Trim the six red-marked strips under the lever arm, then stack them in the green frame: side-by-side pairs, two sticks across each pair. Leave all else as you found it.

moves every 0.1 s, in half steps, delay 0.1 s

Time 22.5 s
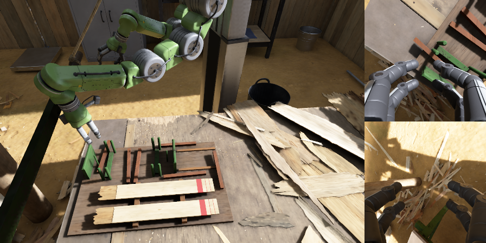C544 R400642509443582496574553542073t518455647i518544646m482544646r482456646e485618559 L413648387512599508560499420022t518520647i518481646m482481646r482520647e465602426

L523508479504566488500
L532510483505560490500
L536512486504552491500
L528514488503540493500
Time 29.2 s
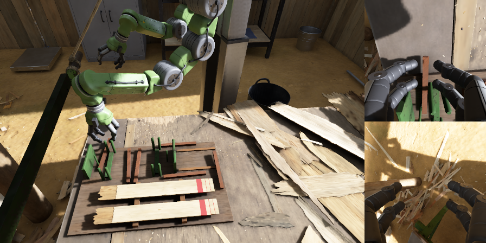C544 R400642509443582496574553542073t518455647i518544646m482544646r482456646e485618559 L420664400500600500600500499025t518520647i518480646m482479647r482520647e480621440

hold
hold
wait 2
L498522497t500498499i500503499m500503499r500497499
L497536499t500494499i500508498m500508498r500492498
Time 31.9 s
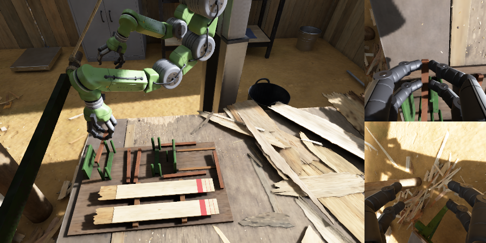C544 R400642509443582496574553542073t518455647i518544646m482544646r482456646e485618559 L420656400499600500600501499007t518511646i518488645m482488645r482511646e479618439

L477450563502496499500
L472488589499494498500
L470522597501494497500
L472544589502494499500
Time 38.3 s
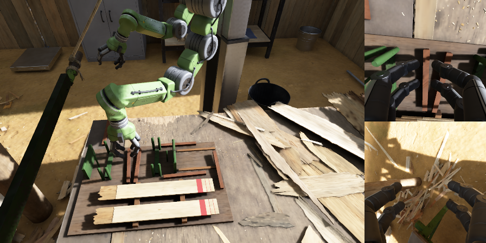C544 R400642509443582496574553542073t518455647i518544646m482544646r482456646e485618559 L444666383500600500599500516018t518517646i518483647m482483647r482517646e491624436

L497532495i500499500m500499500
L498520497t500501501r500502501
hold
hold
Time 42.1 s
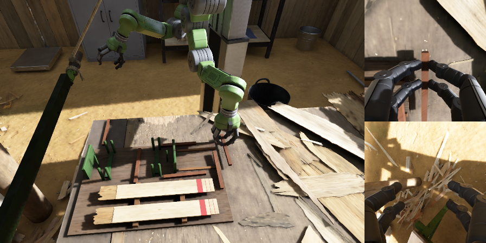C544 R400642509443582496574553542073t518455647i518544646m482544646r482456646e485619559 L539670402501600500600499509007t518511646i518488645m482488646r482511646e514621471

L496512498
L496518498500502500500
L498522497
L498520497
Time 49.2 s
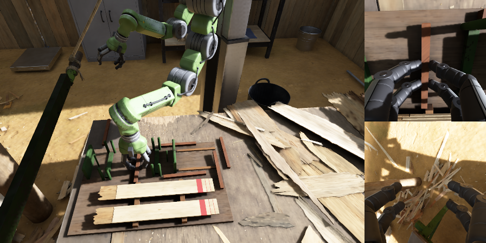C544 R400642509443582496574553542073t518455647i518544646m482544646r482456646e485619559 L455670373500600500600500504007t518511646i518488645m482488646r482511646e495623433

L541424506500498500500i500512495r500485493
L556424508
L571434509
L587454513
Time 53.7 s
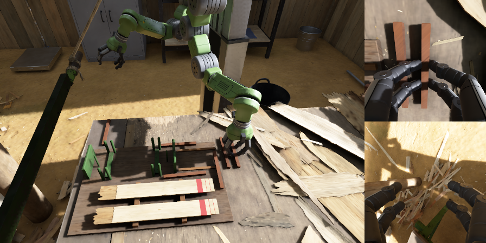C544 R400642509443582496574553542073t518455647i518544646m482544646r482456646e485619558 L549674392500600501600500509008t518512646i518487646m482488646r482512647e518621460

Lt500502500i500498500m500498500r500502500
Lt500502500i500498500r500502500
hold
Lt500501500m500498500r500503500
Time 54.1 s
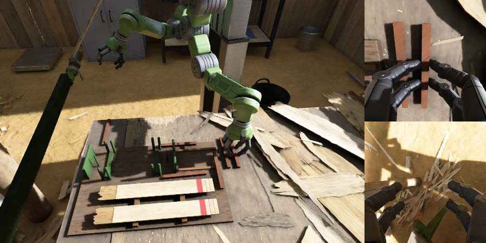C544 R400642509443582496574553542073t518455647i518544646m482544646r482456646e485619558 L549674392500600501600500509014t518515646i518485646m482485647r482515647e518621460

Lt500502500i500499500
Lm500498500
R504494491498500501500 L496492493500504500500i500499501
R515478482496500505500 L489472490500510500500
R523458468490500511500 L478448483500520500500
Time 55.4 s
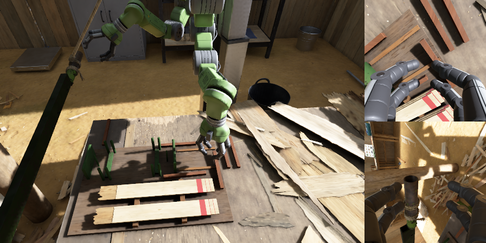C544 R396614484422556473552583522073t518455647i518544646m482544646r482456646e481619553 L521655374500600501583500444018t518517646i518483647m482483647r482517647e517611447

R469480467492500510500 L407504435498562501500
R480492479496500505500 L407510435498560501500
R489498490 L405512436498558501500
L408514436499554503500
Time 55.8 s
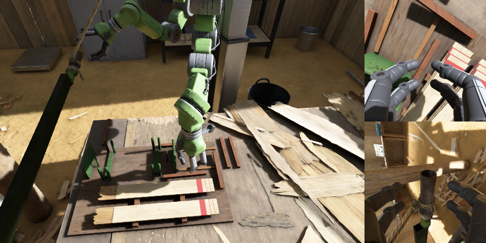C544 R390609479419550471547586517073t518455647i518544646m482544646r482456646e477620547 L501656362501600501552501414018t518517646i518483647m482483647r482517647e512608435

L409516438499550503500
L416518441498544501500
L427520448498534501500
L445522459498524504500
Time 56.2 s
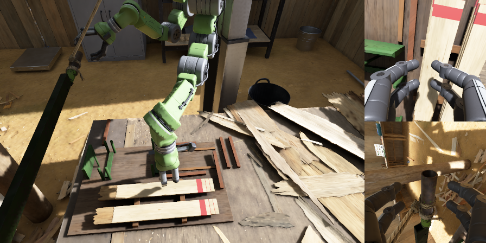C544 R390609479419550471547586517073t518455647i518544646m482544646r482456646e477620547 L483658350501600501520501402018t518517646i518483647m482483647r482517647e504605421

L463524469498516504500
L479520480498510501500
L491514489
hold
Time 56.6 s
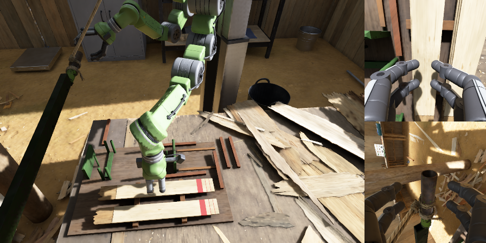C544 R390609479419550471547586517073t518455647i518544646m482544646r482456646e477620548 L476661346500600501509501400018t518517646i518483647m482483647r482517647e499603415

hold
hold
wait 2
R496506493
R495508491 L499506494
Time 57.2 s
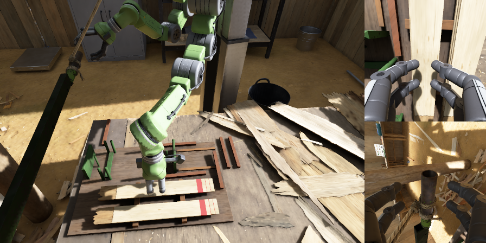C544 R390609479419550471547586517073t518455647i518544646m482544646r482456646e477620547 L476661345500600500509500400018t518517646i518483647m482483647r482517647e499604415

R495508491
hold
L497506495
hold
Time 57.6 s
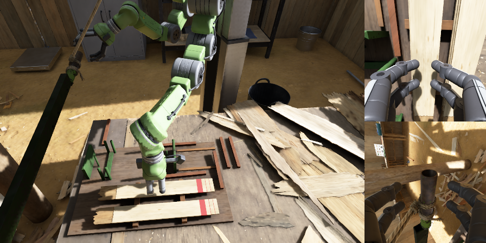C544 R389610478419550471547586517073t518455647i518544646m482544646r482456646e477620547 L476661345500600500509500400018t518517646i518483647m482483647r482517647e499604415

Re506512510 Lt500502501i500498500m500498500r500502500
L500512496t500508501i500493500m500492500r500508500
L500520496t500513500i500487500m500487500r500513500
L501522495t500517500i500483500m500483500r500517500
L502526496t500513500i500486500m500486500r500514500
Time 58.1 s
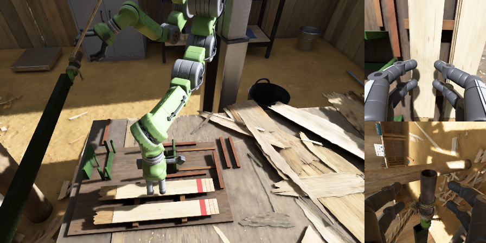C544 R390610478419550471547586517073t518455647i518544646m482544646r482456646e476621546 L477662345500600500509500400030t518524647i518477647m482477647r482523647e499605415

L502524496t500508500
L500522496
L500520496
L497516495
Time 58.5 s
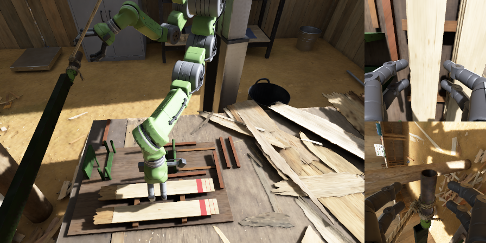C544 R390610478419550471547586517073t518455647i518544646m482544646r482456646e476621546 L477666346500600500509500400056t518537647i518464647m482464647r482536647e500607416

L497512495
hold
hold
hold
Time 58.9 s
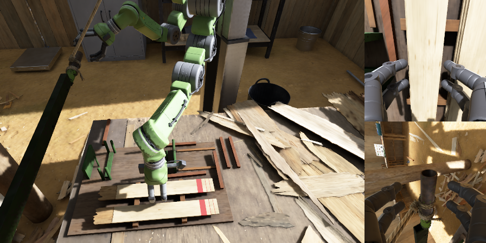C544 R390610478419550471547586517073t518455647i518544646m482544646r482456646e476621546 L477667346500600500509500400057t518537647i518463647m482464647r482537647e500607416

Lt500495500i500505500m500505500r500495500
hold
Lt500495500i500505500m500505500r500495500
Lt500499500i500501500m500501500r500499500
Lt500496499i500506499m500506499r500494499
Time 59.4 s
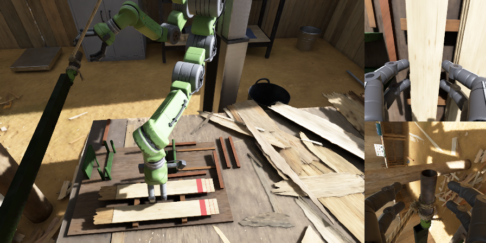C544 R390610478419550471547586517073t518455647i518544646m482544646r482456646e476621546 L477667346500600500509500400049t518532647i518467647m482467647r482533647e500607416

Lt500493499i500510498m500510498r500490498
R492506495500498500500 L500496496
R474516492498498501500 L500476496t500492499i500511498m500511498r500489498
R454530486 L496452498
R441548480 L487432510500498500500t500493498
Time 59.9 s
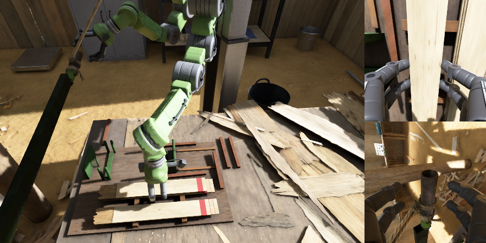C544 R388611478419550470547587517073t518455647i518544646m482544646r482456646e476622546 L477665346500600500509500400046t518531647i518469647m482469646r482531647e500606416

R442562477 L476430531500494500500
R454570481 L463450559502492499500
R467568485 L452476583502490499500
R478556490 L447496590502488499500
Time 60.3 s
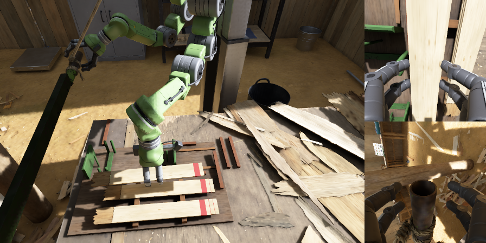C544 R377622474419550470547587517073t518455647i518544646m482544646r482456646e472624543 L473651352500600499512499401045t518531646i518469647m482469646r482531647e499603421

R485542490 L445502594503486501500
R491524494 L445506594503486501500
L445506594503486501500
L444506592503486498500
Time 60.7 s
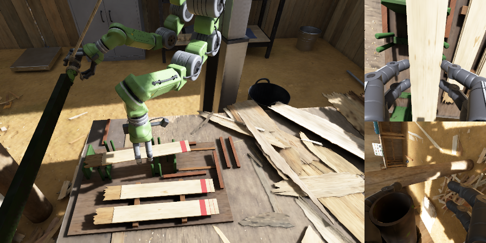C544 R373630473419550470547587517073t518455647i518544646m482544646r482456646e471626543 L463650372499600499521499402045t518531646i518469647m482469646r482531647e498607435

R498514497 L444506592503484498500
R499538498t500501500 L445508594503484501500
R498568501 L445512594503486501500
R498598501 L445522591503486501500e516510553
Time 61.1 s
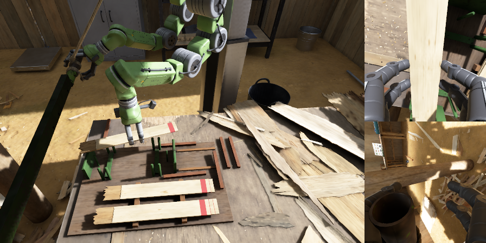C544 R373632473419549469546587517073t518455647i518544646m482544646r482456646e472627544 L452650392500600499532499405045t518531646i518469647m482469646r482531647e499610445

R498618501e522520524 L448540585503486501500e516522546
R498628501e525522529 L457562572503488501500e516516530
R497624499 L465574554502490499500
R498614497t500502500 L473578537501492502500
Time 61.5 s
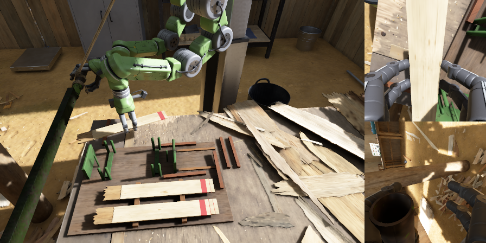C544 R373652474419549469547587517073t518455647i518544646m482544646r482454646e474631547 L442656410500600500541500409045t518531646i518469647m482469646r482531647e499614452

R498600497r500503501 L481568526501494502500
R500582496 L486554515501496502500
R500560496 L491536508
R498542497r500506501 L494520501500498500500
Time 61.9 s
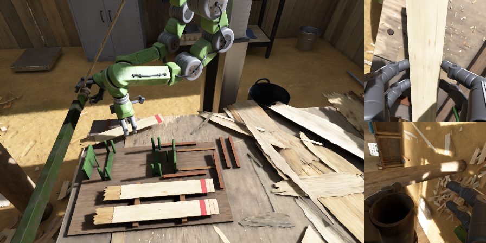C544 R373668474419549469546587516073t518456646i518544646m482544646r482452646e475634548 L438669417500600500545500411045t518531646i518469647m482469646r482531647e500620455

L496510498
Rr500507501
Rr500508501
Rr500509501
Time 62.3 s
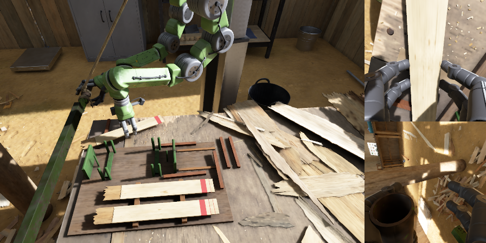C544 R373671474419549468546587516073t518456646i518544646m482544646r482453646e474634547 L438671418500600500546500411045t518531646i518469647m482469646r482531647e500621455

hold
Rr500509501 L495504496
hold
Rr500509501
L495506496
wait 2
R500542496r500509500 L493510497
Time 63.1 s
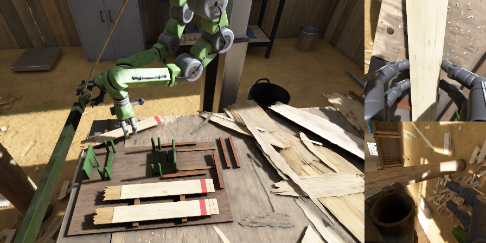C544 R373671474419549468546587515072t518456647i518544646m482544646r482455647e475634547 L437671418500600500546500411045t518531646i518469647m482469646r482531647e500621455

R500566496 L488516496
R500588496 L485520495500502500500
R499596494r500508501 L487518494
R500592493
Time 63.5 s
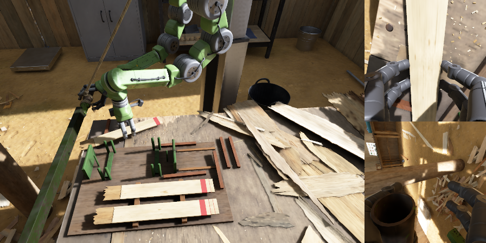C544 R373679474419549468547587515072t518456647i518544646m482544646r482456646e474635547 L436673418500600500545500411045t518531646i518469647m482469646r482531647e499622455

R500582493
R499568494
R500560496
R500546496
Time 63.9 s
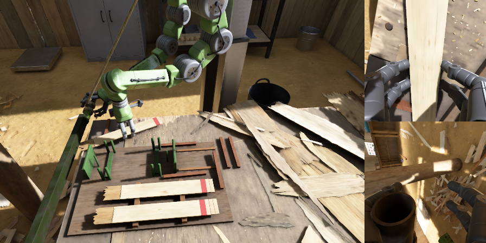C544 R373690473419548467546587514072t518456647i518544646m482544646r482455646e472637545 L436673418499600499545500411045t518530646i518469647m482469646r482531647e499622455

Rr500509502
hold
Rt500500501r500510502
R499526498
R499508498r500512501e510502508 L499492487500502500500e510510508
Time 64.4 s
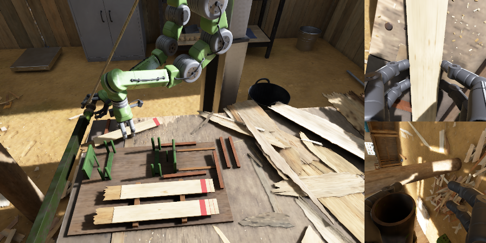C544 R373691473419549467547587514072t518456647i518544646m482544646r482453647e472637544 L436673418499600500545500411045t518531646i518469647m482469646r482531647e499622455

R498484501t500501500r500513501e518496517 L501472474500508500500
R498452501 L505448457500514500500
R498432501r500512501 L509432445502522499500
R498420501 L514430431502526499500
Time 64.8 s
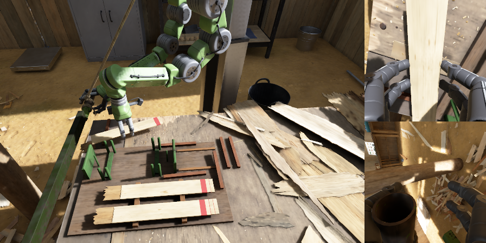C544 R373681473419549467547587515072t518456647i518544646m482544646r482456647e473636546 L437665412499600499539500408045t518531646i518469647m482469646r482531647e498620453

R498418501 L516436418500530500500
R499424498t500500499 L518456405499530498500
R499438498 L520480397499528498500
R499456498r500507500 L522500393500522500500
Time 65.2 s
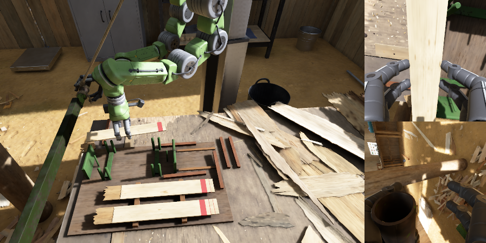C544 R373661474419549468547587516072t518456647i518544646m482544646r482459647e475633548 L441652395499600500519500402045t518531646i518469647m482469646r482531647e494611445

R499472498r500506500 L523510395500516500500
R499488498r500504500 L520516406
L515518421497504499500
Rr500502500 L509518438
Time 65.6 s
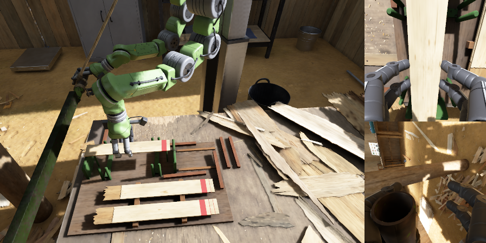C544 R373654474419550468547587516072t518456646i518544646m482544646r482460647e474631547 L446653375499600501509501400045t518531646i518469647m482469646r482531647e491607433

L506514456
Rt500501501r500501501 L502510473
Rr500501501 L499508487
Rr500501501
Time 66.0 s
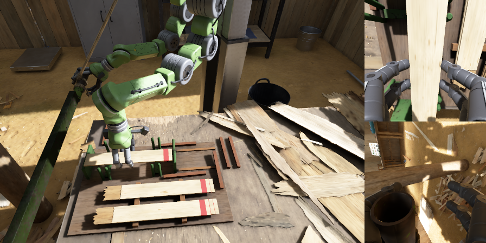C544 R373654474419549469547587516072t518456646i518544646m482544646r482458647e474631547 L448654368499600500509500400045t518531646i518469647m482469646r482531647e490607428

Rr500501500
L497508495
L497526495
L497548495
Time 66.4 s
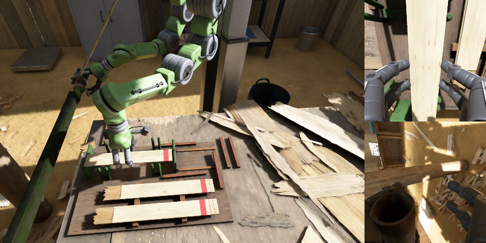C544 R373654474419550469547587517072t518456647i518544646m482544646r482456647e474631547 L448655368499600500509500400045t518531646i518469647m482469646r482531647e490607428

Rr500502500 L498564497
L495570496
L496562498
L497546495
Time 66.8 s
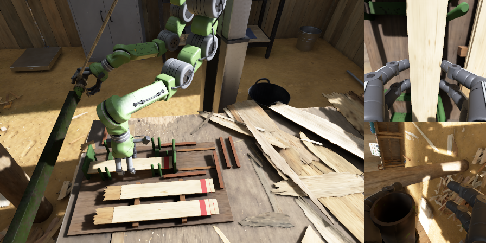C544 R373654474419550469547587517072t518456647i518544646m482544646r482456647e474631547 L448667368499600500509500400045t518531646i518469647m482469646r482531647e490612428

L498528497
Rt500500499r500501500 L497516495
hold
hold
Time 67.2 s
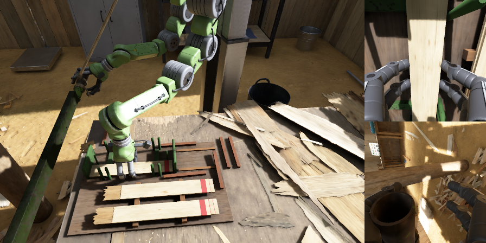C544 R373654474419550469547587517073t518455646i518544646m482544646r482456647e474631547 L448671368499600500509500400045t518531646i518469647m482469646r482531647e491614428

Rt500501500 L498506497t500494499i500509498m500509498r500491498
Lt500498499i500504499m500504499r500496499
Lt500501500i500499500m500499500r500501500
Rt500501501r500503501 Lt500501500i500499500m500499500r500501500
Lt500502500i500498500m500498500r500502500
Rt500502501 Lt500502500i500498500m500498500r500502500
Rr500504500 Lt500504500i500496500m500496500r500504500
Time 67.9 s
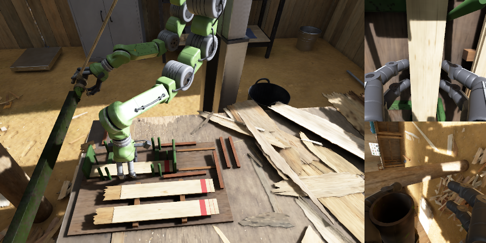C544 R373654474419549469547587517073t518455647i518544646m482544646r482455647e474631547 L448671368499600500509500400049t518532646i518467647m482467647r482532647e491614429

Lt500503500m500497500
hold
Li500499500
L497504495
L499488494
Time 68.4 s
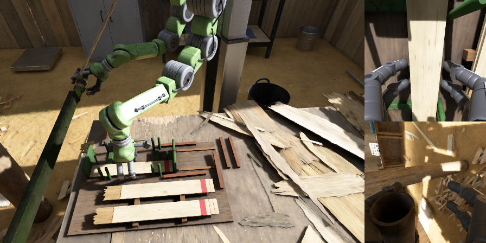C544 R373654474419549469547587517072t518456647i518544646m482544646r482456646e474631547 L448671368499600500509500400056t518536646i518464647m482464646r482536647e491614429

L502468492
L511444487
L522428478501500497500
Rt500501500 L541432464
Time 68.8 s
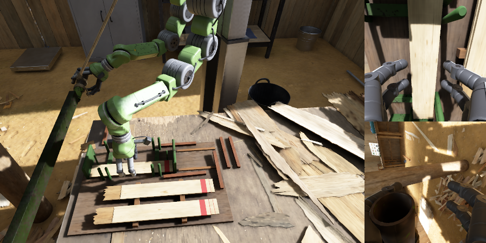C544 R373654474419549469547587517072t518456647i518544646m482544646r482456646e474631547 L449664367499600499509499400056t518536646i518464647m482464646r482536647e491611428

Rr500502501 L562452451
L577478442
L581494437
L582508439502498499500
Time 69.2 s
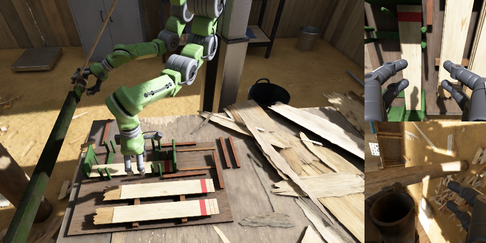C544 R373654474419549469547587517072t518456647i518544646m482544646r482455647e474631547 L462652359499600499509499400056t518536646i518464647m482464646r482536647e495605423

L579516441
Rr500503500 L558532453
L534548470
R498516497 L514550485
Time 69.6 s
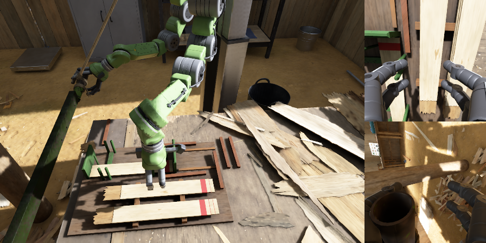C544 R373654474419550469547587517072t518456647i518544646m482544646r482455647e474631547 L478654348499600500509501400056t518536646i518464647m482464646r482536647e500604417

L502544492e509514518
L497530495e506508517
Le506504517
hold
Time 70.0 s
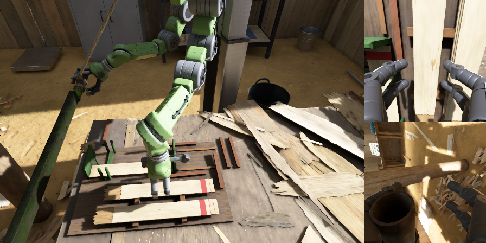C544 R373654474419549469547587516072t518456647i518544646m482544646r482456647e474631547 L480662347500600500510500400056t518536646i518464647m482464646r482536647e501606417

hold
Rt500501499 L497522495t500501500i500499500m500499500r500501500
L499536494
L499540494
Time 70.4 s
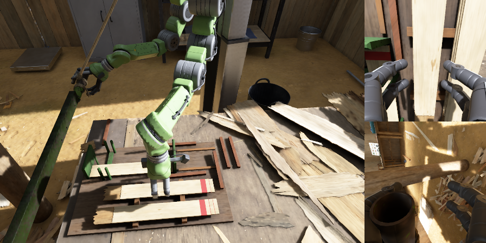C544 R373654474419549469547587516072t518456647i518544646m482544646r482456647e474631547 L480663347500600500510500400056t518536646i518464647m482464646r482536647e501607417

Rt500501500 L499530494
L497520495
R499514498t500501501
hold
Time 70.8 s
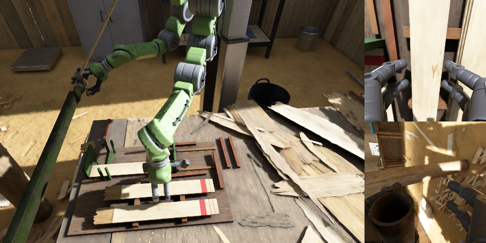C544 R373654474419549469547587516072t518456646i518544646m482544646r482455647e474631547 L480668347500600500510500400057t518537646i518463647m482464646r482537647e501609417

Rr500503500
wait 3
L500506496501502497500
Rt500500501
L499506494500500500500
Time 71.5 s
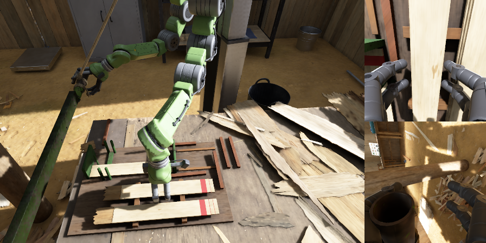C544 R373654474419549469547587517072t518456646i518544646m482544646r482456646e474631547 L480668347500600500509500400057t518537646i518463647m482464646r482537647e501609417

hold
hold
Rt500502500 Lt500495500i500505500m500505500r500495500
Rr500502501
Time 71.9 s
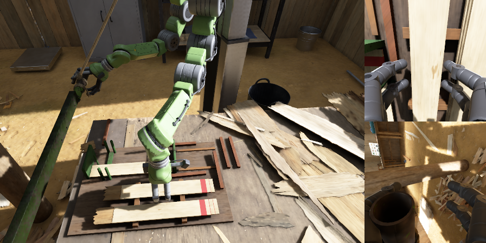C544 R373654474419549469547587517074t518454647i518544646m482544646r482456646e474631547 L480668346500600500509500400057t518537646i518463647m482464646r482537647e501609417

Li500505500m500505500r500495500
Rt500502500 Lt500496500i500505500m500505500r500495500
Li500505499m500505499r500495499
Rt500502499 Lt500493499i500510498m500510498r500490498
L497494495i500510498m500510498r500490498
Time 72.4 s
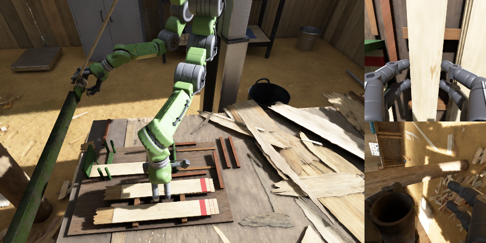C544 R373654474419549469547587517073t518456647i518544646m482544646r482455647e474631547 L480668346500600500509500400047t518532647i518468647m482469646r482532647e501609417

L497472495
Rr500503500 L494446501
L487426510502498499500
L473430533502494499500
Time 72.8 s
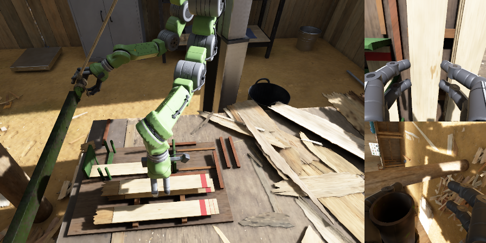C544 R373654474419549469547587516072t518456646i518544646m482544646r482455647e474631547 L480660347500600500509500400046t518531647i518469646m482469646r482531646e501607418

Rt500501501 L457454561502490499500
L445482582502488499500
Rt500500501 L440496590502488499500
L438504591503488501500
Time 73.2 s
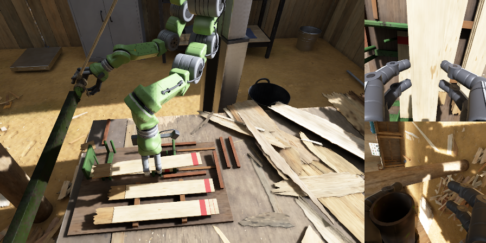C544 R373654474419549469547587516072t518456647i518544646m482544646r482456647e474631547 L471650361500600499516499401046t518531647i518469646m482469646r482531646e499605426

L440506590503486501500
L440506590502486499500
L439508593502486499500
L439508593503484501500
